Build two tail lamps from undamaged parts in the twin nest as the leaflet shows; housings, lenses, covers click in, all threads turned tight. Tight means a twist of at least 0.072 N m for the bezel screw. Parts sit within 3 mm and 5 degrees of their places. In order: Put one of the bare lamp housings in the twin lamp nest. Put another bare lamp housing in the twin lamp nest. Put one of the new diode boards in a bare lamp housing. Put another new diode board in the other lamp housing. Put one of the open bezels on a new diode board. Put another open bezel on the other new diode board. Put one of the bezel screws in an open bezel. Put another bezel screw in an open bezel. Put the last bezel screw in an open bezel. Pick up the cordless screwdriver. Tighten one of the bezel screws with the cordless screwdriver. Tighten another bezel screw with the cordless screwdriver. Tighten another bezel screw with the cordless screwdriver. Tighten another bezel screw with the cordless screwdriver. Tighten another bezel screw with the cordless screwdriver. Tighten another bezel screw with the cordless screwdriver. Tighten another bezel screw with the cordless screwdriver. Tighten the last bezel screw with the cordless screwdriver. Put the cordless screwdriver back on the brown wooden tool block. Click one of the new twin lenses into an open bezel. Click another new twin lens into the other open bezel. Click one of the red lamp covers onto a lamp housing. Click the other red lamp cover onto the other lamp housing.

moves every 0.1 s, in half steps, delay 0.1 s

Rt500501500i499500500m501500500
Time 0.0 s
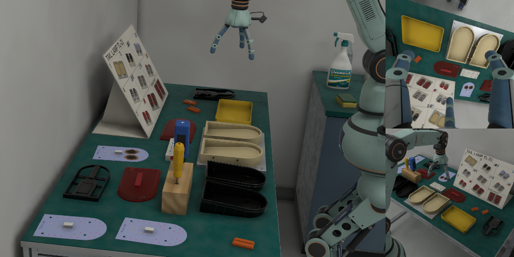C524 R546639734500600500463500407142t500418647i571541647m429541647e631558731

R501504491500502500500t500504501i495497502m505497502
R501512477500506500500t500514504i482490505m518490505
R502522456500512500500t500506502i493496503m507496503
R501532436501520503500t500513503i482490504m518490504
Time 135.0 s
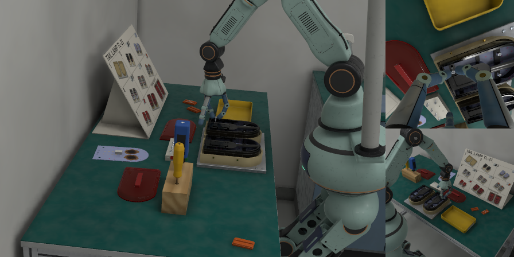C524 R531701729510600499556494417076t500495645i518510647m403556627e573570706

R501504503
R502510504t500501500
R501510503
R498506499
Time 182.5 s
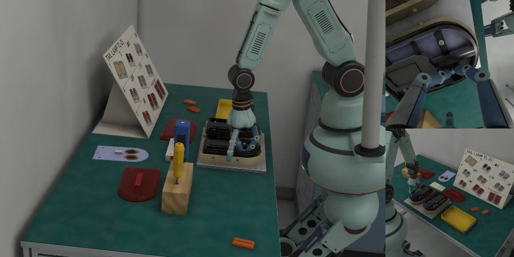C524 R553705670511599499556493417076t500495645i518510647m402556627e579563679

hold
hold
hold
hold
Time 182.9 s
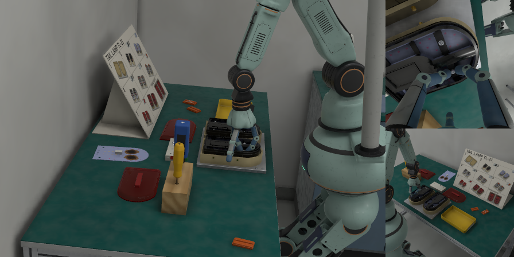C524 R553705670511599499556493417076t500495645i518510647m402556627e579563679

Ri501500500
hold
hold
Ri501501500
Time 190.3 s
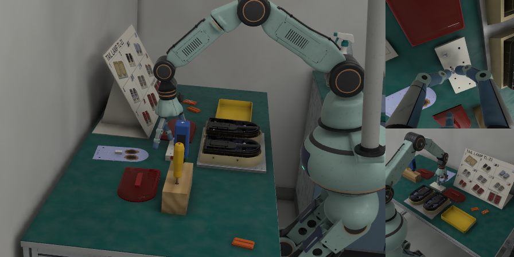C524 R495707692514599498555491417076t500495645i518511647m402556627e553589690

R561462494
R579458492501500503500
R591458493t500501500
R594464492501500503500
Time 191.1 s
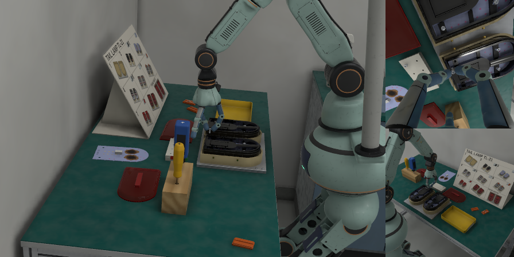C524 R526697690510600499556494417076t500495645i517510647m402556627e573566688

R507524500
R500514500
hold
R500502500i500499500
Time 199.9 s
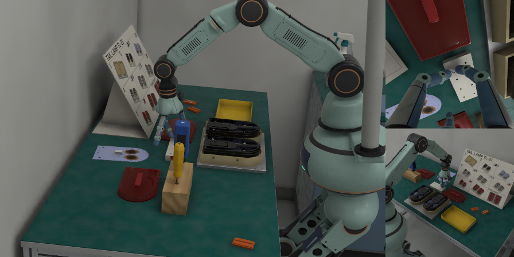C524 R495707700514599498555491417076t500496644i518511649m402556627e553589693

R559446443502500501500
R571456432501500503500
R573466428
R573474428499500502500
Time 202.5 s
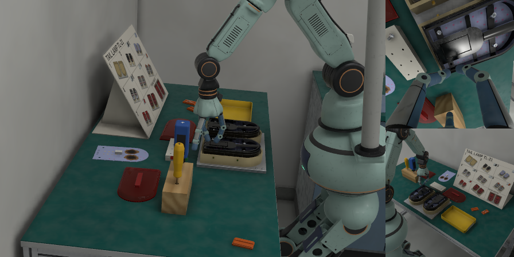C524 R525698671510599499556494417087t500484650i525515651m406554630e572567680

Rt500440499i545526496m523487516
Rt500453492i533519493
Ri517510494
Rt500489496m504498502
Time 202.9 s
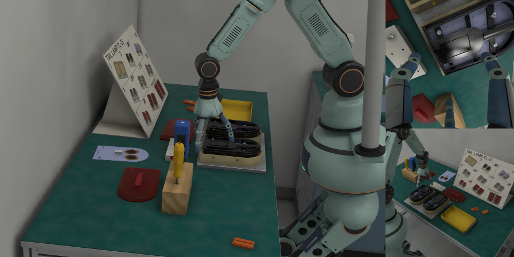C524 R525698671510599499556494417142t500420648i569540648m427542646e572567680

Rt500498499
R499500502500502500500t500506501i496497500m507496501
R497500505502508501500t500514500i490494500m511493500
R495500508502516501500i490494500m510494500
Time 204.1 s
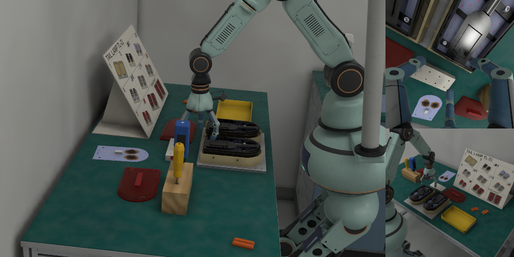C524 R516698684506600499480501402087t500442647i543524647m459524646e569569685

R477500535503560502500t500509500i490494492m510494490
R477500535503562502500t500509500i489494488m511494488
R475500534502562504500t500510497i490494489m510494491
R477500535502562504500t500512492i490495493m510494495
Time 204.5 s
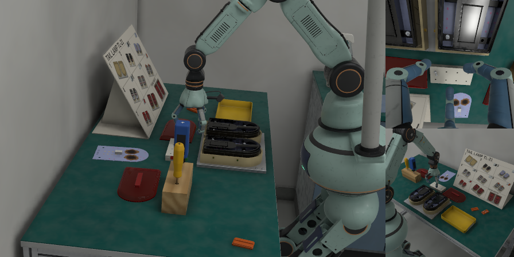C524 R510698692504600499438502421058t500454646i529516636m473516634e568571689

R477500535502560504500t500512489i491495497m509495499
R478500533502558504500t500512489i495497499m505497500
R480500527501548503500t500511493i495497500m504497500
R486500522501538503500t500508496i496497500m503498500
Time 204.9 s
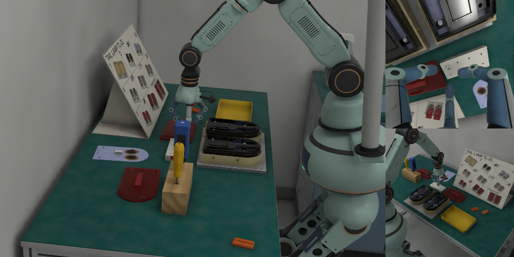C524 R505698699501600500412501453036t500469634i521512633m480511633e566573692

R490500515502528501500t500506499i496498500
R493500510502516501500t500505500
R497500505500508500500t500505500
Rt500503499i498499499m502499499
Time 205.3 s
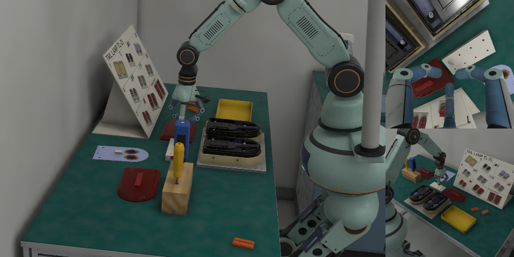C524 R504698701501600500406500467026t500477633i517510633m483510633e565574693

Rt500506497i493496496m507496496
Rt500502499i497498499m503499498
Rt500501501i502501501m498501501
hold
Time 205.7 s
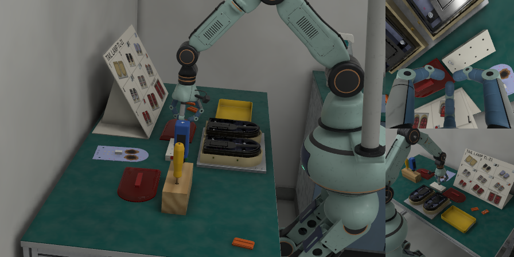C524 R504698701501600500406501467019t500480632i514508631m486508631e565574693

hold
R500512500500502500500
R500526500500504500500
R500544500500504500500
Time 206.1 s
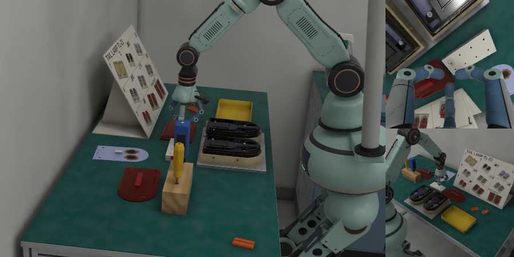C524 R504700701501600500405501468024t500480633i517510632m483510633e564575693

R497556501500504500500
R498554499500504500500
R500544500
R500534500
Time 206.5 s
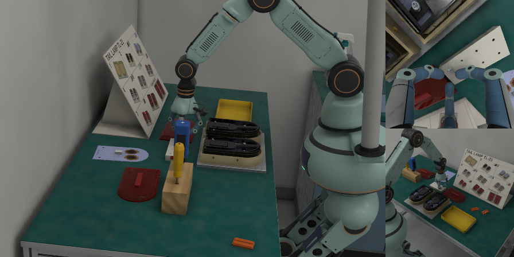C524 R504711701501600500404501471024t500480633i517510632m483510633e558582694

R500526500
R500518500
R500512500
R500506500
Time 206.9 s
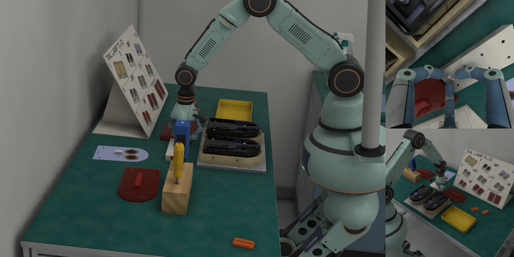C524 R504716701501600500404501471024t500480633i517510632m483510633e556584694

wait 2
Rt500505500i496498500m504498500
hold
Rt500505500i496498500m504498500
Rt500504500i496498500m504498500
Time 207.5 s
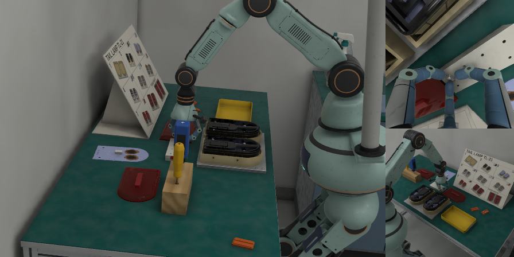C524 R504716701500600500404500471017t500484632i515509632m486508632e556584694

Rt500504500i496498500m504498500
Rt500504500i496498500m504498500
Rt500504500i496497500m504498500
Rt500504500i496497500m504498500
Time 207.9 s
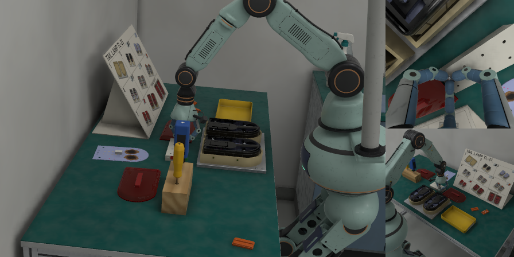C524 R504716701501600500404500471007t500489632i510506632m490506632e556584694

Rt500504500i496498500m504498500
Rt500500499i499499499m501499499
Rt500502498i497498497m503498497
hold
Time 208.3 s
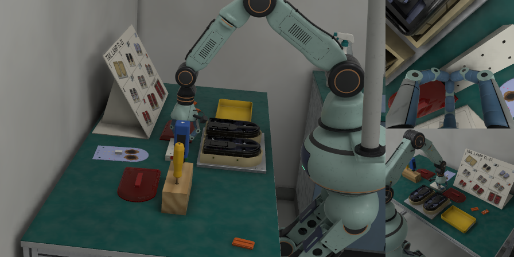C524 R504716701501600500404501471004t500490632i508505632m492505632e556584694

hold
Rt500502499i498499499m502499499
hold
hold
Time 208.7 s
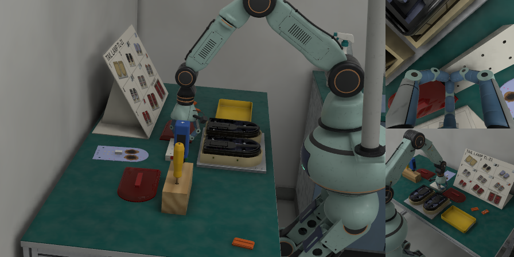C524 R504716701501600500404501471003t500490632i508505632m492505632e556584694

R500494500
R500486500
R500480500
R500480500
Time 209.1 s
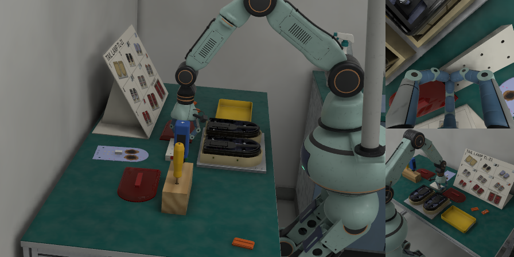C524 R504714701501600500404501471003t500490632i508505632m492505632e558583694

R500482500
R500484500
R500490500
hold
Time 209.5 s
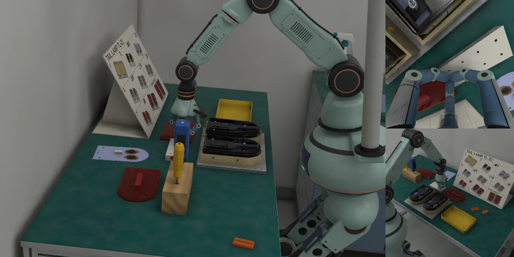C524 R504710701500600500404500471003t500490632i508505632m492505632e559581694

hold
R500490500
R502480501500498500500
R504478505500484500500m502498498
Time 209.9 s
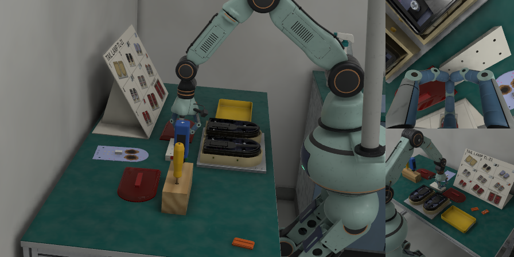C524 R504709701501600500404500470003t500490632i508505632m492505632e560579694

R507482507500470500500
R511500509500462500500
R514520512500458500500
R511526512500460500500
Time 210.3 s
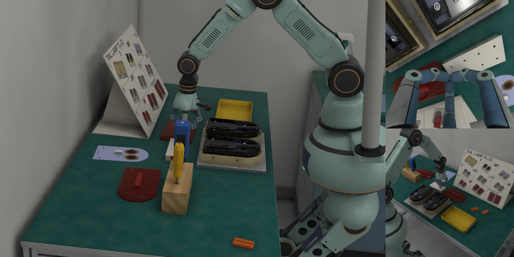C524 R506707703500600500414500449003t500490632i508505632m492505632e561578695

R509522508500468500500
R507518504500478500500
R503512502500488500500
R502506501500494500500
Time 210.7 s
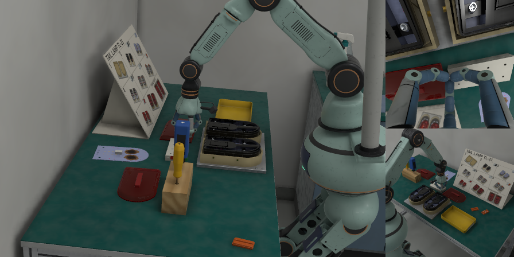C524 R507712704500600500427500432003t500490632i508505632m492505632e560580696

hold
hold
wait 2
R499506502
R500510500t500502498i499498499m501498499
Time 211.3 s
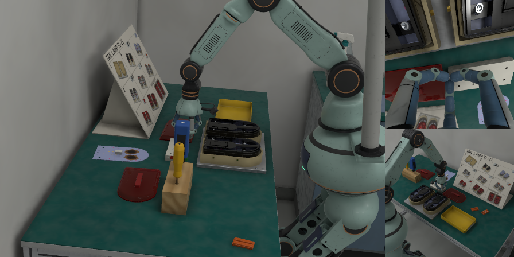C524 R508712704500600500428500431003t500490632i508505632m492505632e560581696

R500512500
R500510500
R500510500
R500510500
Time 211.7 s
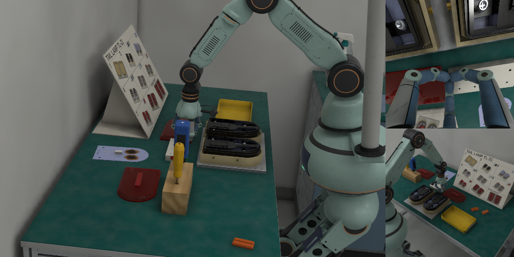C524 R508715704500600500428500431003t500490632i508504632m492504632e558582696

hold
R500502500
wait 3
Rt500501499i499499499m501499499
Rt500500501i499500500m501500500
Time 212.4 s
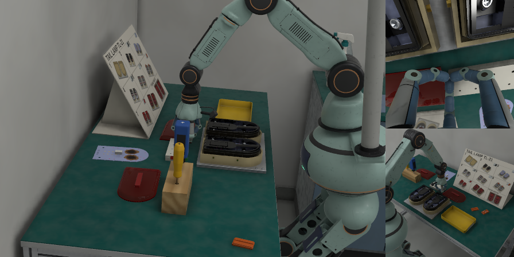C524 R507716704500600500428500431003t500490632i508504632m492504632e558583696

Rt500498500i502501500m498501500
Rt500496500i504502500m496502500
Rt500492500i508505500m492505500
Rt500493500
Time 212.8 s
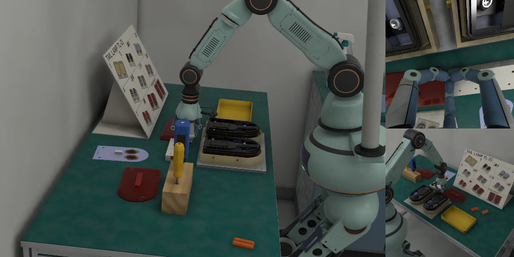C524 R507716704500600500428500431009t500487632i511506632m490505632e558583696

hold
hold
hold
hold
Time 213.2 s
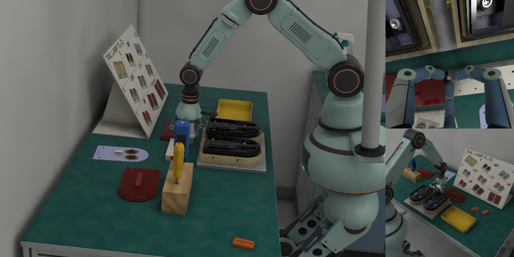C524 R507716704500600500428500431022t500481632i517510632m484509632e558583696

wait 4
R500494500
R500486500
R500480500
R500476500
R500476500
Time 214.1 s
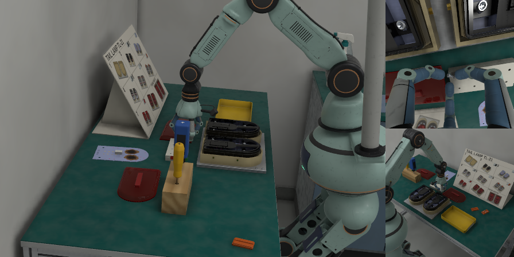C524 R508712704500600500428500431022t500481632i517510632m484509632e560580696

R500478500
R500480500
R500484500
R500492500
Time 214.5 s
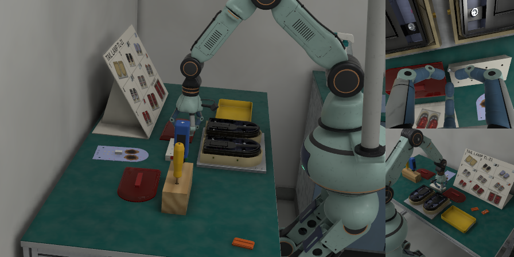C524 R508708704500600500428500431022t500481632i517510632m484509632e562578695

hold
hold
hold
hold
R500490500
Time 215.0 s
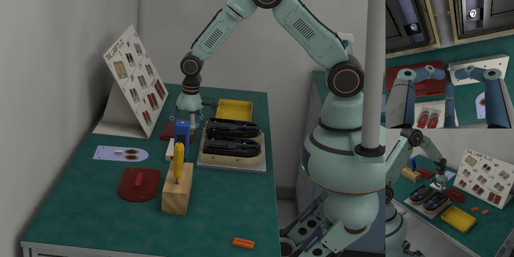C524 R508707704500600500428500431022t500481632i517510632m484509632e562577695

R500480500
R500470500
R500464500
R500470500
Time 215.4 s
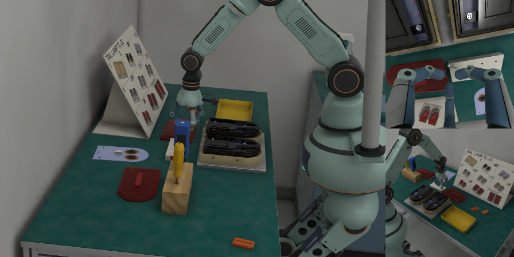C524 R508701704500600500428500431022t500481632i517510632m484509632e565574695

R500480500
hold
hold
R500500500
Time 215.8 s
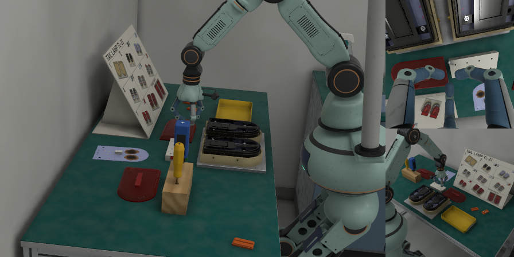C524 R508699704500600500428500431022t500481632i517510632m484509632e567573695

hold
Rt500500501i500500501m500500501
Rt500493507i506504507m494504507
Rt500474514i523513515m477514515
Rt500456515i539522515m461523515
Rt500450508i546527508m454527508
Rt500462500i535520500m465520500
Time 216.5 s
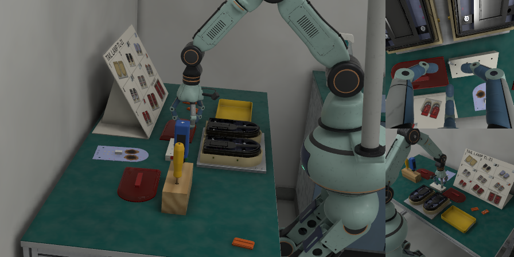C524 R508699704500600500428500431085t500449649i544525649m457525649e567573695

Rt500478497m480511497
hold
hold
hold
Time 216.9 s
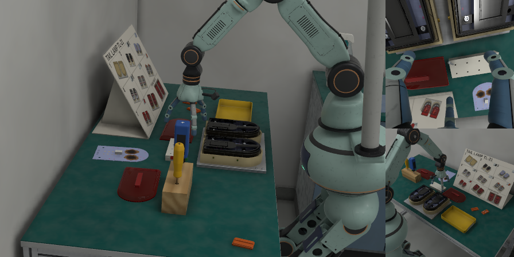C524 R508699704500600500428500431142t500418647i570540647m429541647e567573695

hold
Rt500506501i495497500m494504497
Rt500516504i487492503m482510488
Rt500539507i474485506m477513484
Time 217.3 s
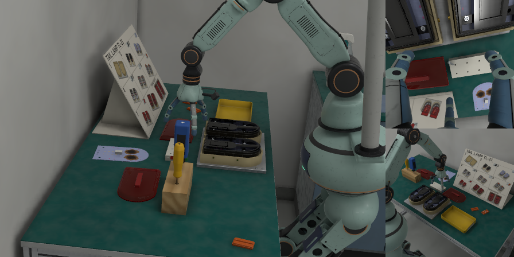C524 R508699704500600500428500431142t500421647i568539647m427542646e567573695

Rt500539505i474485504m479512483
Rt500539501i474485501
Rt500538494i476487498
Rt500535491i481489496
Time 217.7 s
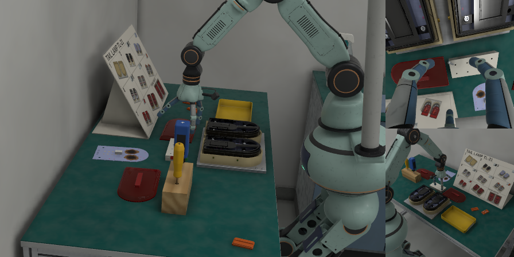C524 R508699704500600500428500431110t500466653i538522651m404555628e567573695

Ri486492496
Rt500511496
hold
hold
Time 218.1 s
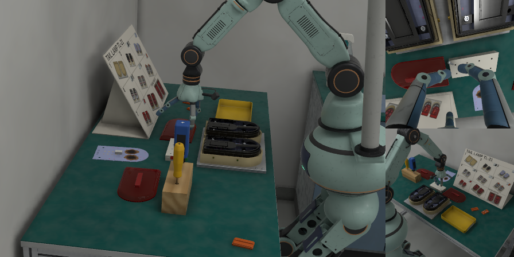C524 R508699704500600500428500431079t500496645i522513647m403556627e567573695

R500500500500508500500
R497500501501518498500
R497498501501530496500
R498500499501542496500
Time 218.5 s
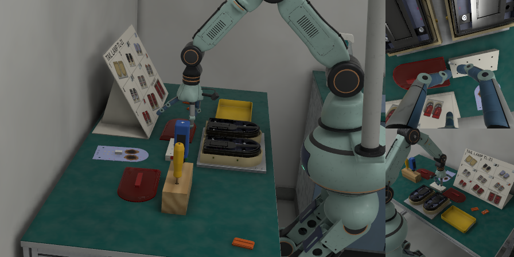C524 R507699704501600500422501438078t500496645i521512647m403556627e566573695

R500500500501552496500
R498500499502558494500
R497500501502562494500
R497500501502560494500
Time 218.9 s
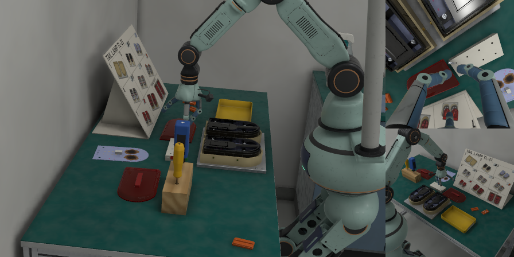C524 R507698704505600500404505474078t500496645i521512647m403556627e565575695

R497498501503560492500
R498500499504562493500
R498500499504560493500
R497500501505560492500
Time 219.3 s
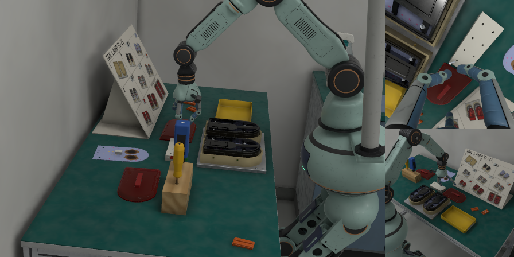C524 R507698704510600499402510520078t500496645i521512647m403556627e563576695

R497500501507560493500
R497500498507560493500
R498500499507562493500
R497500501509562494500
